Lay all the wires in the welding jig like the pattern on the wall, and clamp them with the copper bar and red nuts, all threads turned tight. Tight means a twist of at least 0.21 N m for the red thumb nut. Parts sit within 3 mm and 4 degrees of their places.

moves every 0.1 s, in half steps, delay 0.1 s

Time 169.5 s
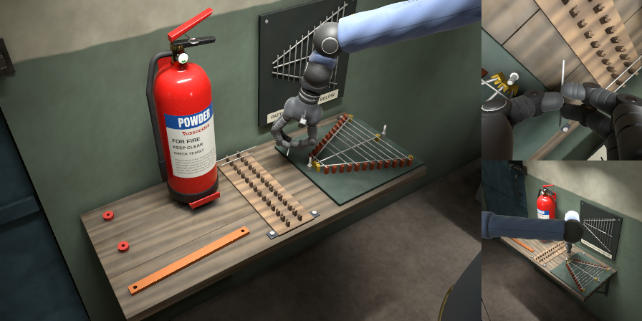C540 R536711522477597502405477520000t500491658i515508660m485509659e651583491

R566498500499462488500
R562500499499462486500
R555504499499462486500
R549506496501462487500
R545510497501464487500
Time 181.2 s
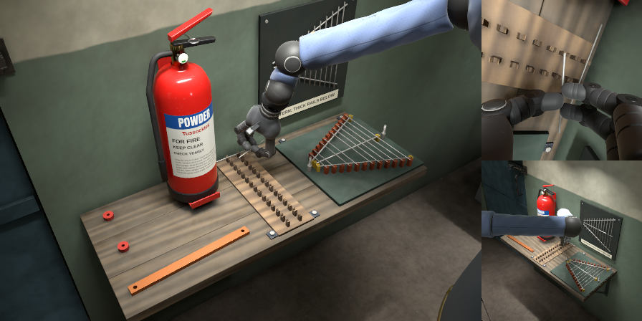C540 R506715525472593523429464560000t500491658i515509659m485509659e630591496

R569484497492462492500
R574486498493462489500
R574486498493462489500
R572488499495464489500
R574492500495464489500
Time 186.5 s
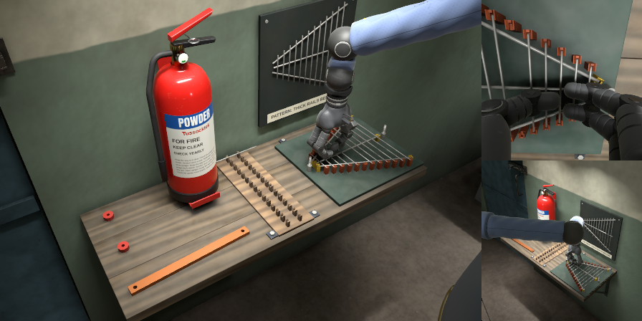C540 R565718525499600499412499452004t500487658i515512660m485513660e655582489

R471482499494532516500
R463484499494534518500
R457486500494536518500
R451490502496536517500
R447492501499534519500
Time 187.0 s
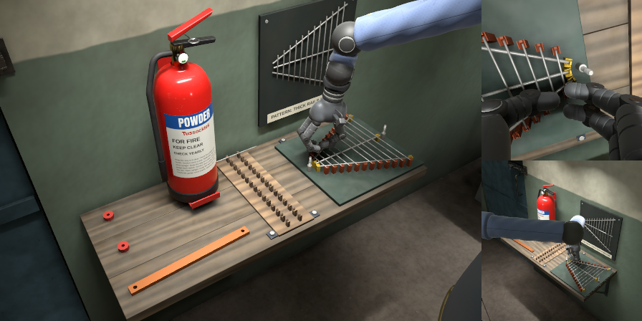C540 R556715525485599497403484481004t500486658i515512660m485513660e658580488

R444494499500534518500
R443494502501536520500
R439496503503536520500
R437498503503534520500
R435500504505534519500
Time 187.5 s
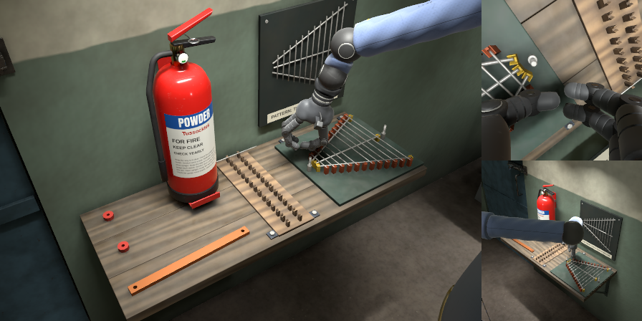C540 R542715527471596503405470509004t500486658i515512660m485513660e657581488

R435502506507536519500
R437504505506536517500
R437504505506534517500
R440506509509534518500
R443508510511536518500
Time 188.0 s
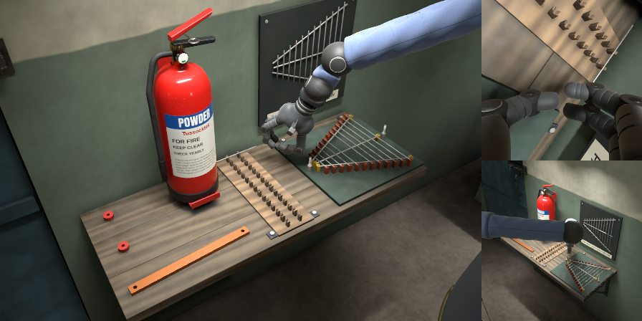C540 R523716529459589520419454538004t500486658i515512660m485513660e652584490

R450508513512536516500e458518515
R451508512512534516500
R453508518514536515500
R461512516514538513500
R472510521516536513500
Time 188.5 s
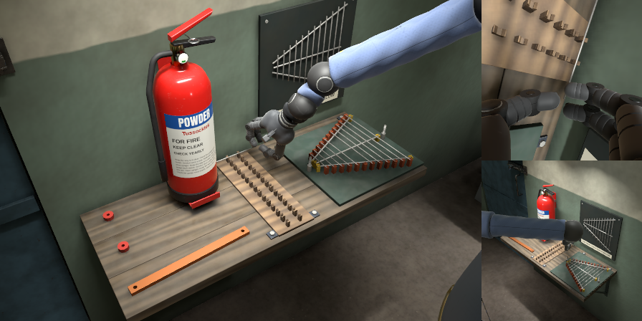C540 R510719534457580541441440555004t500486658i515512660m485513660e642589493

R479510522516534513500
R487510522513530509500
R490508517510524508500e458520506
R496504509507514504500
R499498502504506501500
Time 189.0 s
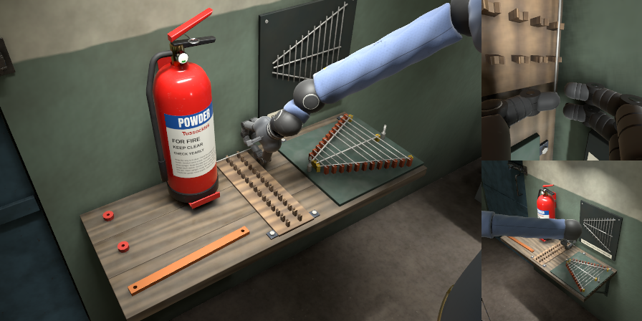C540 R505722540464572559463430561004t500486658i515512660m485513660e631595495

hold
hold
R503504495
R502512493
R503514495
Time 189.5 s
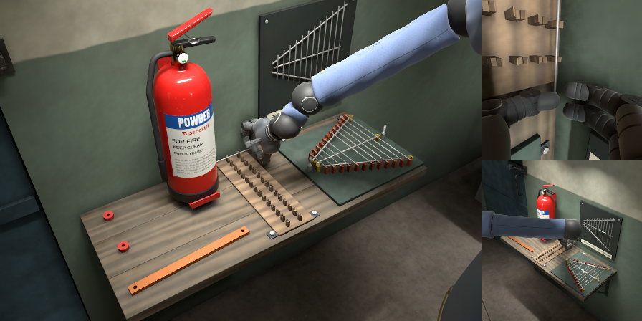C540 R505723540465571561463430561004t500486658i515512660m485513660e630595495

R501512498
R502506500
R500502498t500499501
hold
R500498498500500500500
Rt500503501i500496500m500496500
Rt500504501i500495500m500495500
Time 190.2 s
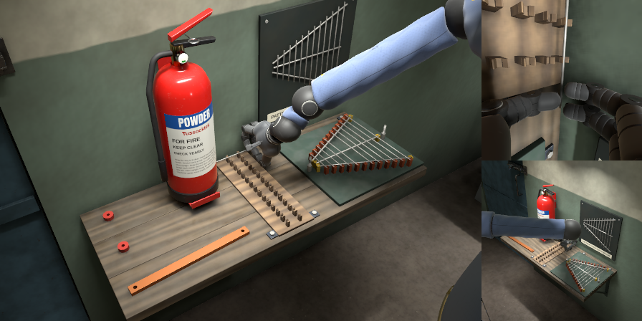C540 R505726540465571560463430561004t500487658i515512660m485513660e629597495

Rt500504501i500495500m500495500
Rt500500499i500499500m500499500
Rt500502499i500498499m500498499
Rt500504497i500496498m500497498
Rt500506497i500495498m500496498
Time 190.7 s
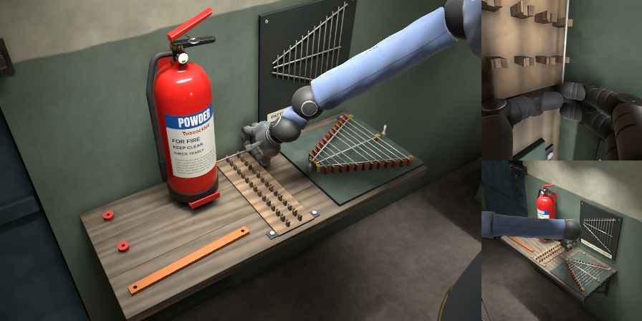C540 R505726540464571560463430561000t500490658i515508660m485508660e629597495

Rt500505497i500496498m500496498
R500492498t500506497i500495498
R500486498t500504498i500497498m500497498
R500476498
R505470495
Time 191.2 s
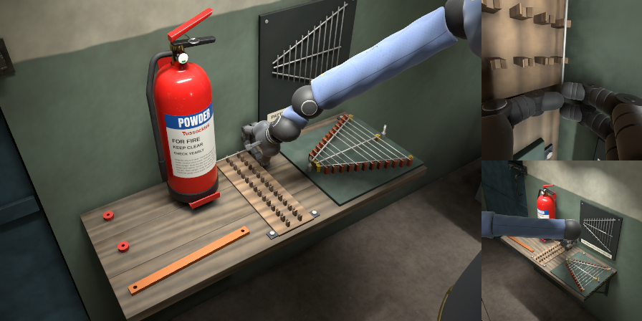C540 R505725540464571560463430561000t500491659i515508660m485508660e629596495

R523470486497504497500
R541474475492508492500
R547478474484510487500
R540482478478508485500t500504497i500496498m500496498
R528488481471506483500t500505497
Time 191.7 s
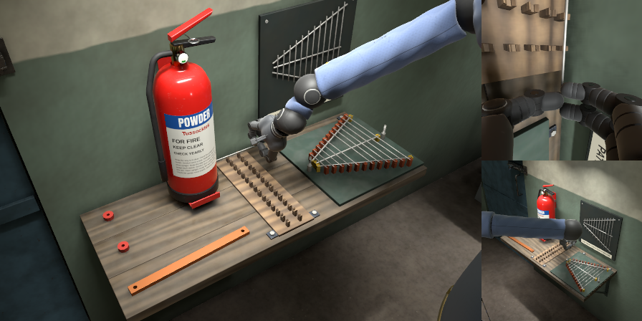C540 R511720537469575559463433565000t500491659i515508660m485508660e634593495

R520492481467504482500i500495497m500495497
R509494479464502480500
R501496479464498480500
R496502476464496480500e445500510
R492504477462496481500
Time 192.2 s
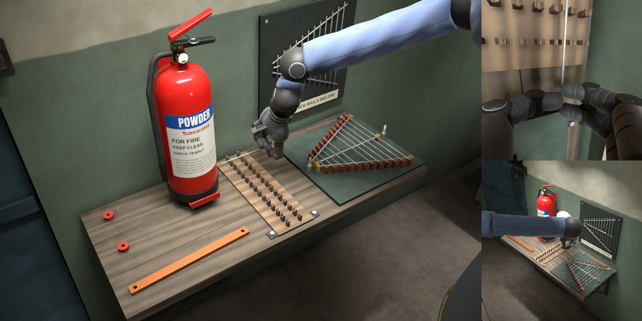C540 R517718532483591537457459580000t500491658i515508660m485508660e629592496

R489506480465496482500
R489510482467496483500
R490510486472496486500t500504497i500496498m500496497
R493512487479496489500t500505497m500495497
R498514492488498493500t500503498i500497498m500497498
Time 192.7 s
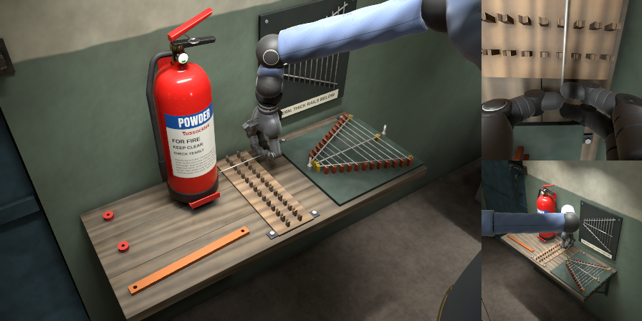C540 R515722526497600505449494586000t500491658i515508660m485508660e614593497

R499514496
R501512498
R501506498i500498499
R501502498t500501500i500499500m500499500
Rt500499500i500501500m500501500
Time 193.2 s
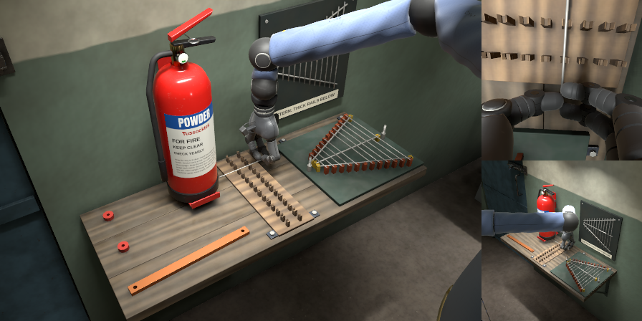C540 R514726525501600500448500586000t500491658i515508660m485508660e610595497

Rt500498500i500502500m500503500
Rt500496500i500504500m500504500
Ri500504500
hold
hold
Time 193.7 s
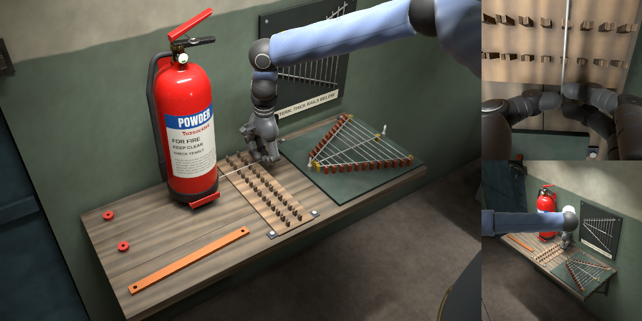C540 R514726525501600500448500586002t500487659i515511660m485511660e609596497

hold
hold
R500490498
R499484496
R494480493
R487480489
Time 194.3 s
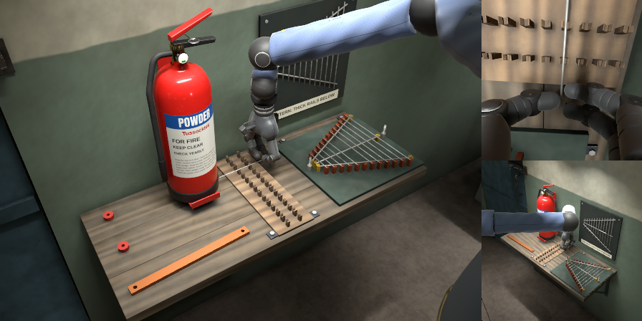C540 R514725525501600500448500586003t500487659i515512660m485512660e610595497

R481484488
R481490488
R490494492
hold
R501496498
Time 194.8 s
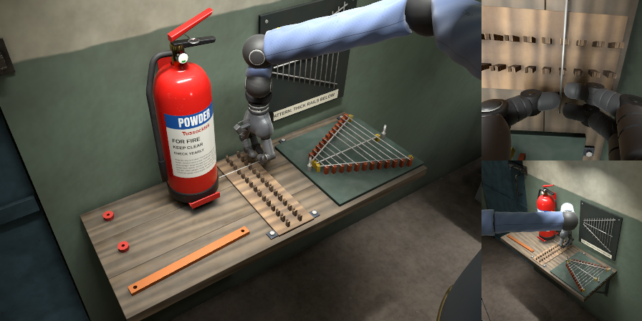C540 R510722523501600500448500586003t500487659i515512660m485512660e607595498

hold
R501498498
R501504496
R501512496
R501514496
R500510498
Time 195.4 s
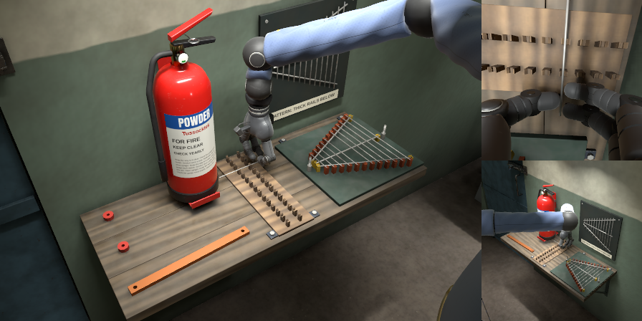C540 R510725523501600500448500586003t500487659i515512660m485512660e607596497

R500504498
R501502498
hold
Rt500505500i500495500m500495500
hold
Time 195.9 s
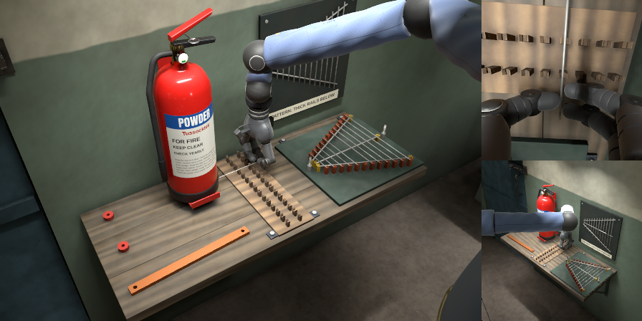C540 R510726523501600500448500586003t500487659i515512660m485512660e606597497

Ri500495500m500495500
Rt500501499i500499499m500499499
Rt500503497i500498498m500497498
Rt500505496i500496497m500496497
hold
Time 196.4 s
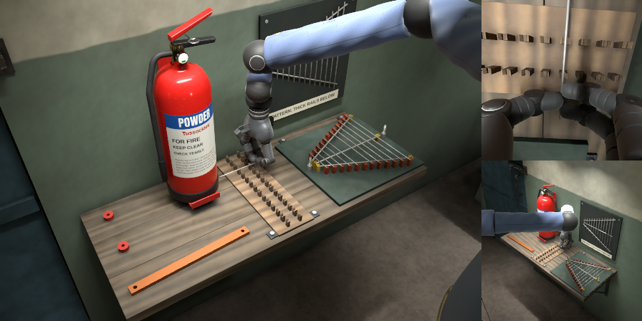C540 R510726523501600500448500586000t500490658i515508660m485508660e606597497

R500494498t500506497
R501488498
R501480496
R501474498t500505497
R504470499500498500500
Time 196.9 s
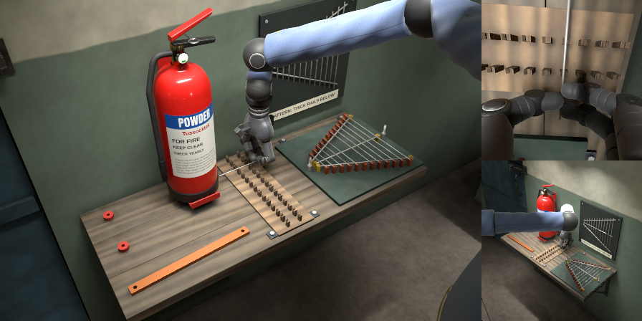C540 R510724522501600500448500586000t500491658i515508660m485508660e607596497

R511468501500492500500
R520470505500484500500
R529472507500478500500
R535474508498472500500
R542476510498468500500
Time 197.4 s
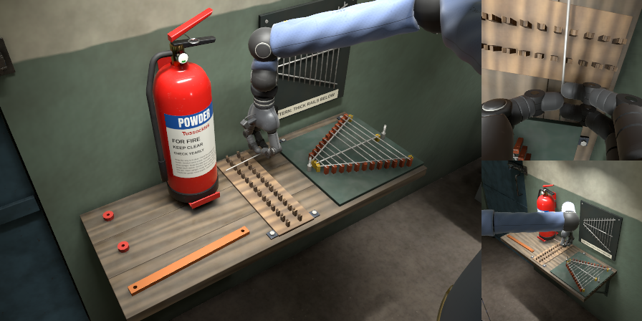C540 R515717524500600500438500578000t500491658i515508660m485508660e612593498

R547478515500464500500
R551480516500462500500e536484497
R555482515500462500500e540482496
R558484517498462500500
R562488518498460500500
